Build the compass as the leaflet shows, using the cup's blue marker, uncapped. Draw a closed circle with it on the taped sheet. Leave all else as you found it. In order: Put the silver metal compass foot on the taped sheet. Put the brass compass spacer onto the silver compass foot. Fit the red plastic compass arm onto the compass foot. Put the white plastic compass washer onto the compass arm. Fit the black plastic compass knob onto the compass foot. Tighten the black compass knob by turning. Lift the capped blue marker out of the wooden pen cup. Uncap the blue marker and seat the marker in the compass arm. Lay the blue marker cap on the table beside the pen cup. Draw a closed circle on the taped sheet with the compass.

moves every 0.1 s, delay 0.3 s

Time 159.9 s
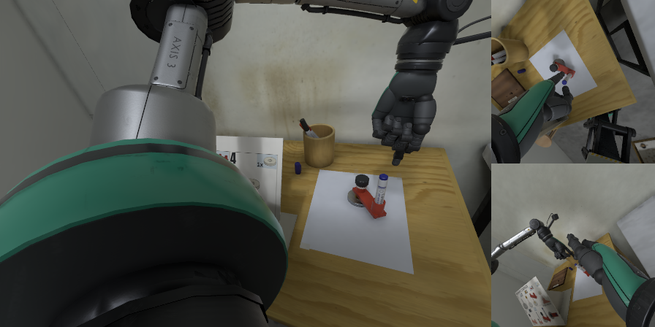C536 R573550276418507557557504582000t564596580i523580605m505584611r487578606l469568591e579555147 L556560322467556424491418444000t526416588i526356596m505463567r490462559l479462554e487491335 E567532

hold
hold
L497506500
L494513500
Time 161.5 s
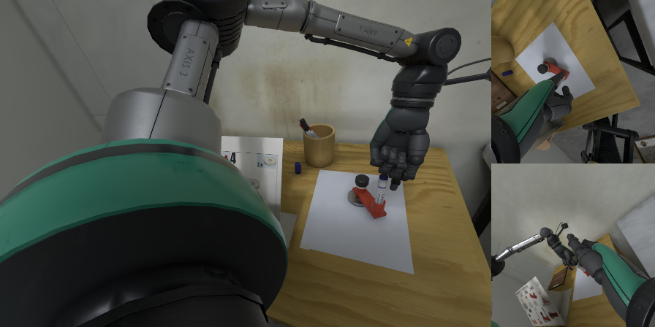C536 R573550276418507557557504582000t564596580i523580605m505584611r487578606l469568591e579556147 L553575320467556424491418444000t526416588i526356596m505460564r490462559l479462554e486496337 E567532

L478502496504500501500
L474503498505500500500
L473503501506501499500
L473503505505501498500
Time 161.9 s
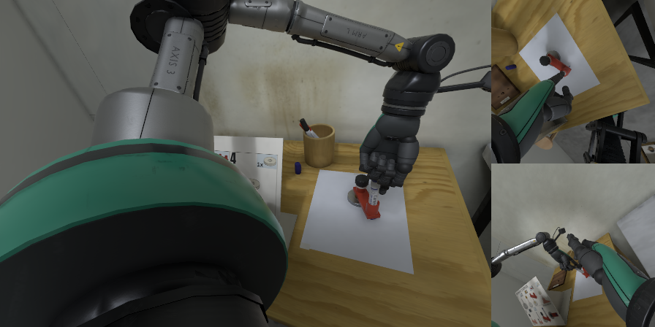C536 R573550276418507557557504582000t564596580i523580605m505584611r487578606l469568591e579556147 L545576318466560428492421439000t526416588i526356596m505460564r490462559l479462554e479494338 E567532

L475503510505501498500
L477503513504501497500
L479503516504500497500e472506499
L482504519504500496500e474505498
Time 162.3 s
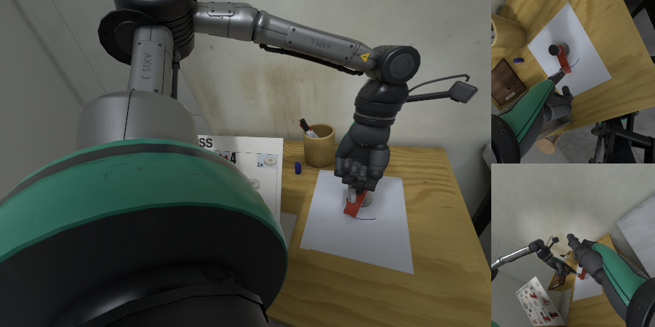C536 R573550276418507557557504582000t564596580i523580605m505584611r487578606l469568591e580556147 L533577320467567433489427433000t526416588i526356596m505460564r490462559l479462554e466495339 E567532

L485503522503501495500e477505497
L489502524502501495500e480506497
L492502525501501495500e486506498
L496502526500501495500
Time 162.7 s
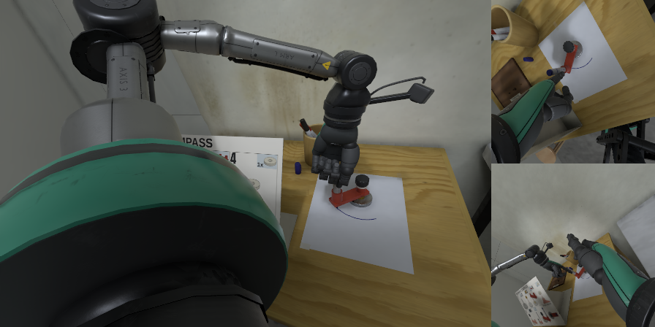C536 R573550276418507557557504582000t564596580i523580605m505584611r487578606l469568591e580556147 L526579328472572436484431429000t526416588i526356596m505460564r490462559l479462554e454498338 E567532

L501501526499500495500
L504501526499500495500
L508500525498500495500
L513500523497501496500
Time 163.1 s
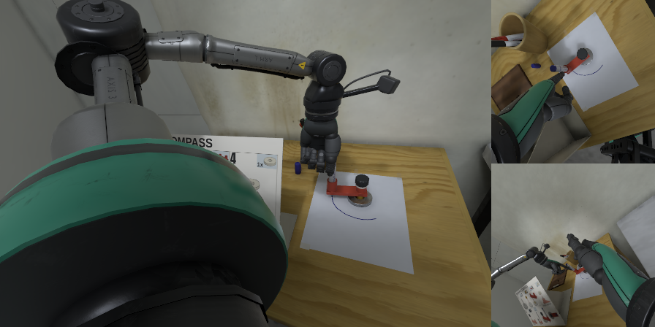C536 R573550276418507557557504582000t564596580i523580605m505584611r487578606l469568591e580556147 L524580339477574436478432430000t526416588i526356596m505460564r490462559l479462554e449501338 E567532

L517500521497501496500
L519499518496500497500
L521498515496500497500
L522498512495500498500
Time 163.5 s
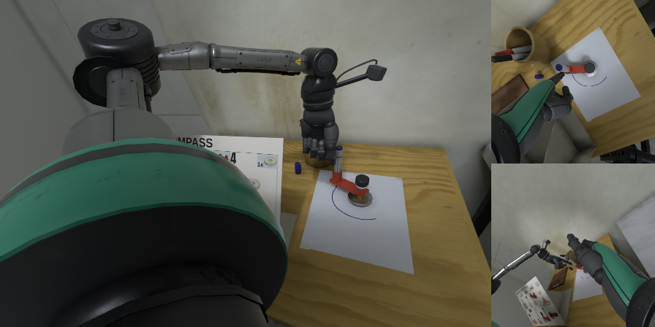C536 R573550276418507557557504582000t564596580i523580605m505584611r487578606l469568591e580555147 L530580350481572433473431433000t526416588i526356596m505460564r490462559l479462554e452509342 E567532

L524497508495500499500
L526497504495500499500
L527497500495500500500
L526498496495500501500
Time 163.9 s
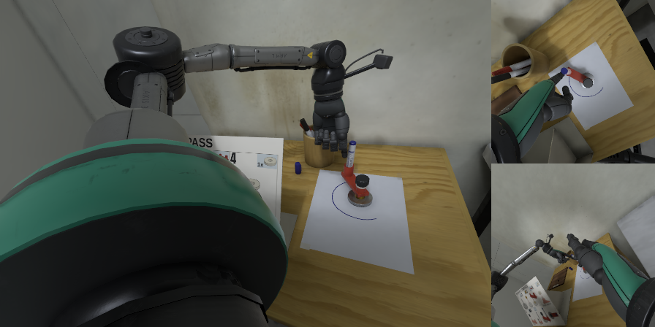C536 R573550276418507557557504582000t564596580i523580605m505584611r487578606l469568591e580555147 L539579355483567428471427438000t526416588i526356596m505460564r490462559l479462554e462510344 E567532

L525497492495500502500
L524497489495500502500
L521497485496500503500
L519497482497500504500
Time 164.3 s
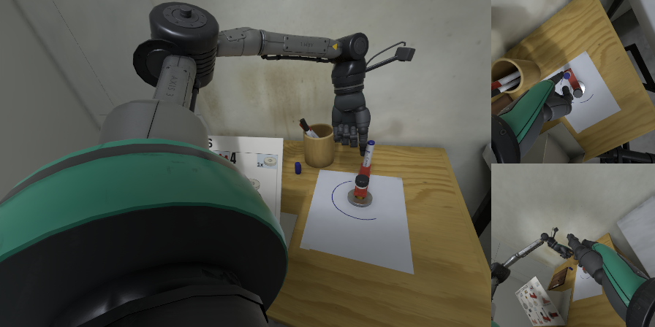C536 R573550276418507557557504582000t564596580i523580605m505584611r487578606l469568591e579555147 L551578353481561423472422444000t526416588i526356596m505460564r490462559l479462554e477506344 E567532

L516497479497500505500
L513498477498500505500
L509498476499500505500
L505498474499501505500
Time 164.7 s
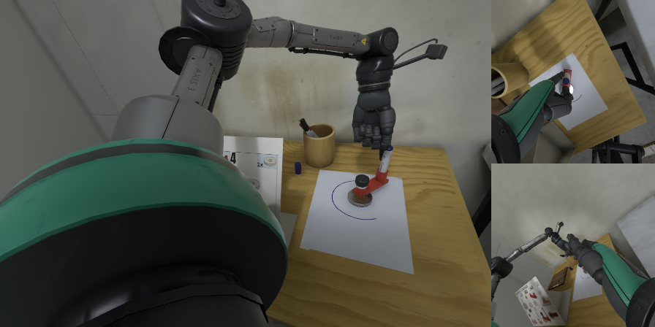C536 R573550276418507557557504582000t564596580i523580605m505584611r487578606l469568591e579555147 L559576346477556420477417449000t526416588i526356596m505460564r490462559l479462554e488505342 E567532

L501499474500501505500
L497499474501500505500
L493499475502500505500i501499498
L489500476503500505500i501499499
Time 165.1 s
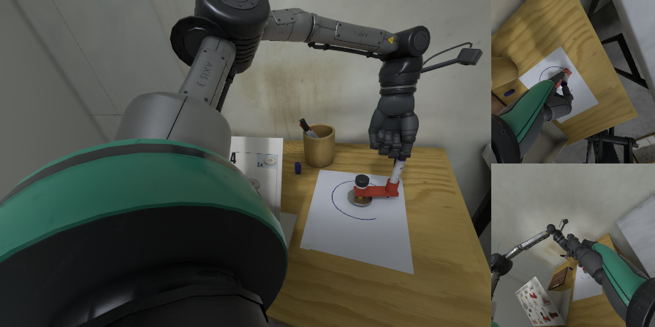C536 R573550276418507557557504582000t564596580i523580605m505584611r487578606l469568591e579556147 L562576334472553420483415450000t526416588i526355596m505460564r490462559l479462554e492502339 E567532

L486501478504500504500
L483501480504501504500
L480502483504501503500
L478502486504500502500
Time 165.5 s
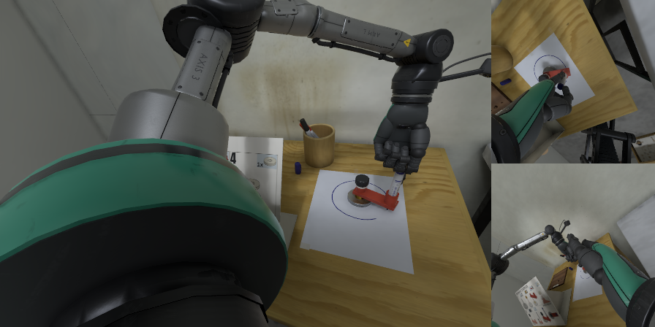C536 R573550276418507557557504582000t564596580i523580605m505584611r487578606l469568591e579556147 L557576324469554422489417446000t526416588i527355596m505460564r490462559l479462554e490498338 E567532

L475502489505500502500i500501501
L474502493505501501500
L476503497505501500500i499500500e481493498
L479503500504501500500i500498497
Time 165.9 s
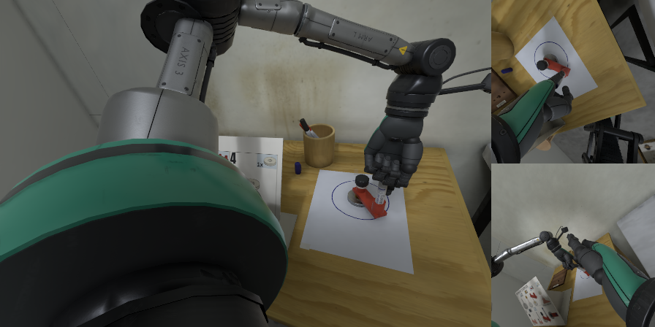C536 R573550276418507557557504582000t564596580i523580605m505584611r487578606l469568591e579556147 L547577318466559426492420440000t526416588i527355595m505460564r490462559l479462554e483495337 E567532

L483502502504500500500
L486501503503500499500
L490501503
L494501502501501500500i500497496
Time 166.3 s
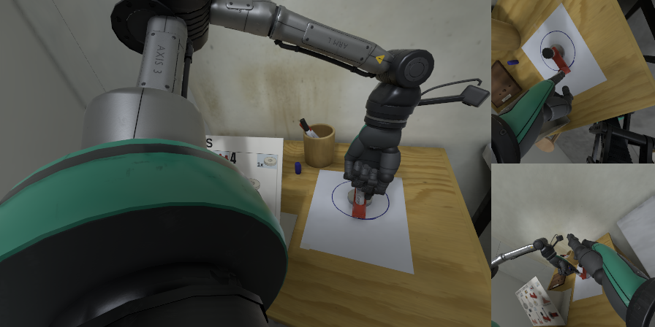C536 R573550276418507557557504582000t564596580i523580605m505584611r487578606l469568591e579556147 L538579318466563431491424435000t526416588i527357598m505460564r490462559l479462554e474493337 E567532

L501498500
L507496498499500501500
L509493497
L508489497498500501500
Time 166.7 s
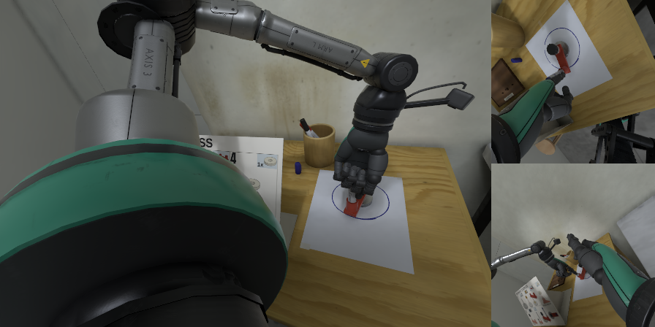C536 R573550276418507557557504582000t564596580i523580605m505584611r487578606l469568591e580556147 L536579319466565432490426434000t526416588i527356597m505460564r490462559l479462554e472493337 E567532

L505481499
L501473500
L500465500
L500460499
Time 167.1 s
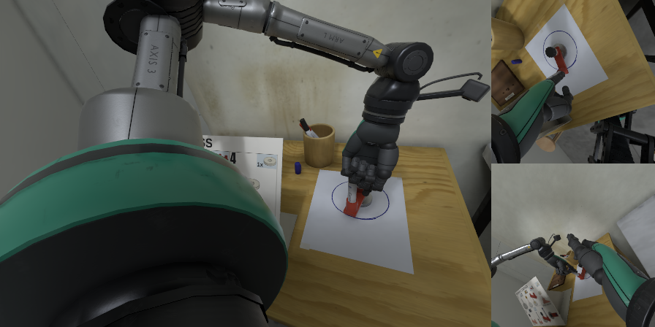C536 R573550276418507557557504582000t564596580i523580605m505584611r487578606l469568591e579555147 L539574318465563430491424436000t526416588i527356597m505460564r490462559l479462554e474492336 E567532

L500462500
L500469500
L500482500
hold
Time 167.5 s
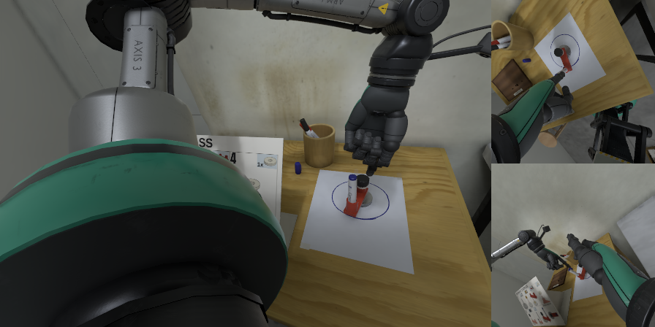C536 R573550276418507557557504582000t564596580i523580605m505584611r487578606l469568591e580556147 L539558318466563431491424435000t526416588i527356597m505460564r490462559l479462554e470488334 E567532

hold
hold
hold
hold
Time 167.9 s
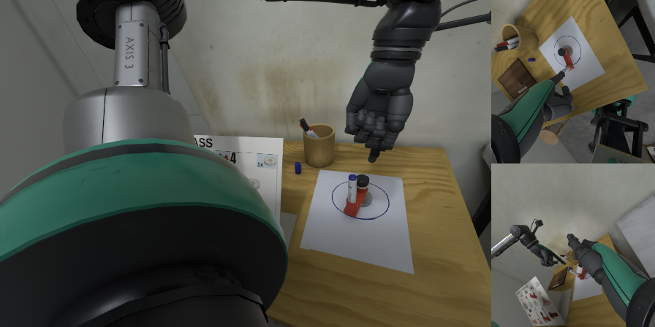C536 R573550276418507557557504582000t564596580i523580605m505584611r487578606l469568591e579556147 L539554318465563430491424436000t526416588i527356596m505460564r490462559l479462554e469487333 E567532

hold
hold
Li500499498
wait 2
L500488500500505500500t493535529i499537524m500495536r500498507l500500503
L502476501500511500500t488572537i497556527m501461559
L503467502500515500500t490569532i498540521m501451554
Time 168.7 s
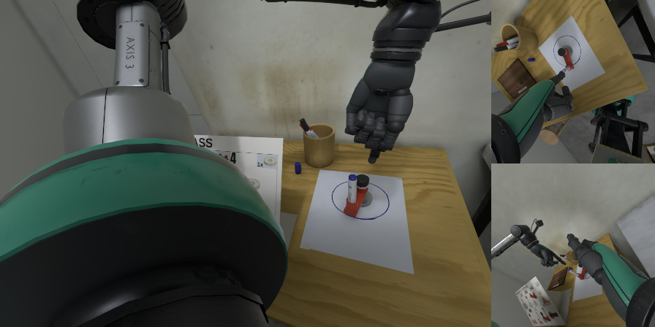C536 R573550276418507557557504582000t564596580i523580605m505584611r487578606l469568591e580555147 L539554318465563430491424436000t526416588i527357598m505460564r490462559l479462554e469487333 E567532

L503463502500518500500t494561512i498515506m501450528l500500501
L503463502500518500500t498538500i499493501m501465505l500500501
L502466501500516500500t500525497i499492500m500477501
L501472501499513500500i500494499l501499501
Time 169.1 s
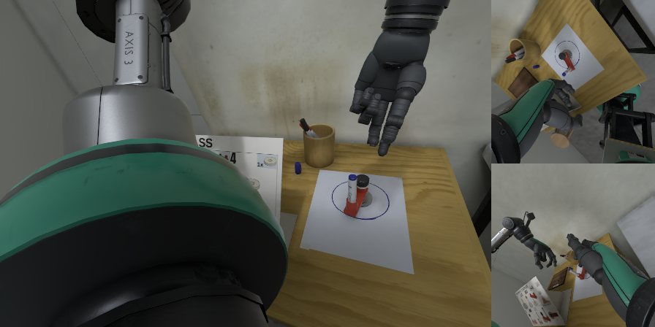C536 R573550276418507557557504582000t564596580i523580605m505584611r487578606l469568591e579555147 L540541319452563439478424439063t515487626i524403625m506417625r490460566l479462557e472484331 E567532

L501479501499510500500l501499501
L501489501500506500500
hold
Ll500500501
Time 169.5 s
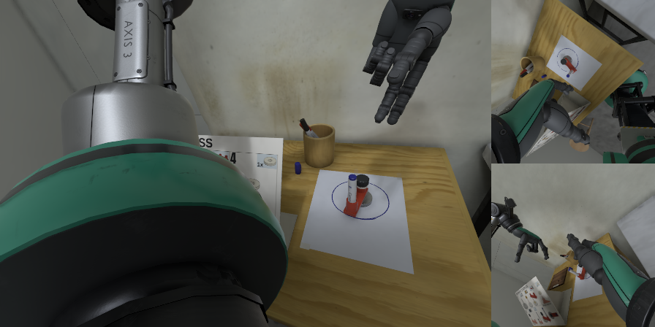C536 R573550276418507557557504582000t564596580i523580605m505584611r487578606l469568591e580556147 L540529320441563450466424445096t515512623i524395624m506394626r490460566l479462559e475482328 E567532

hold
hold
hold
hold
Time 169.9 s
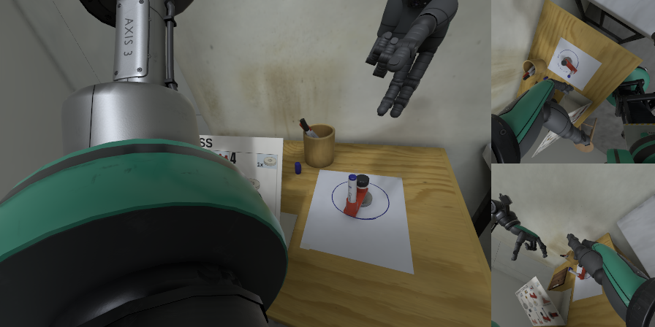C536 R573550276418507557557504582000t564596580i523580605m505584611r487578606l469568591e580556147 L540528320440563451465424445096t516512623i524394624m506394626r490460566l479461560e475481328 E567532

hold
hold
hold
hold
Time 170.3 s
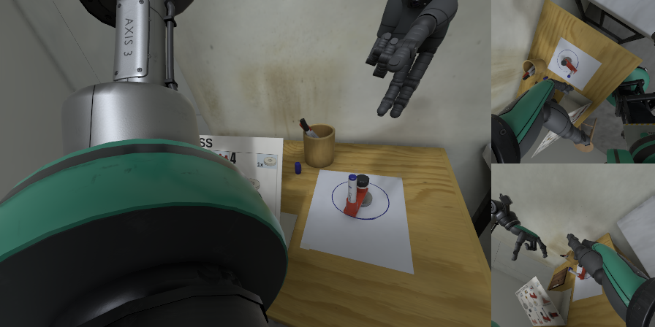C536 R573550276418507557557504582000t564596580i523580605m505584611r487578606l469568591e579555147 L540528320440563451465424445096t516512623i524394624m506394626r490460566l479461560e475481328 E567532

hold
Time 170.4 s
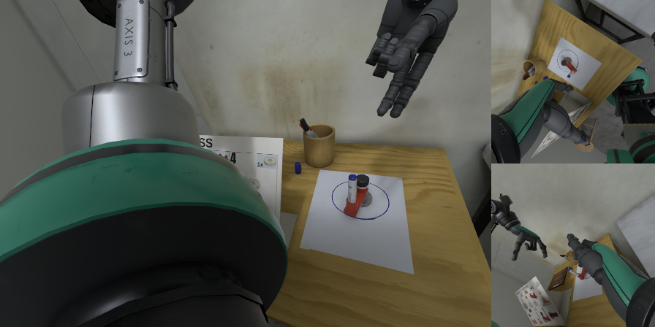C536 R573550276418507557557504582000t564596580i523580605m505584611r487578606l469568591e579555147 L540528320440563451465424445096t516512623i524394624m506394626r490460566l479461560e475481328 E567532

hold
hold
hold
hold
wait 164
done
